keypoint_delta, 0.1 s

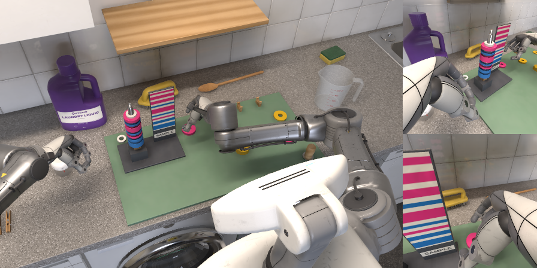R -28 939 840, -56 82 9, 16 1 99, 36, tips 13 15 126, 16 87 128, 7 47 80, -11 44 71. L -292 871 607, 58 82 1, 1 0 -100, 0, tips 18 -43 122, 20 -56 123, 7 -47 73, -10 -44 65. Camera 1054, 2 77 64, 100 -3 0

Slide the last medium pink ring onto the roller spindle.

R509541529498499501498499501t500500500i500500500m500500500r500500500 L500500500501499495500499504t500499500i500502499m500500501r500500501
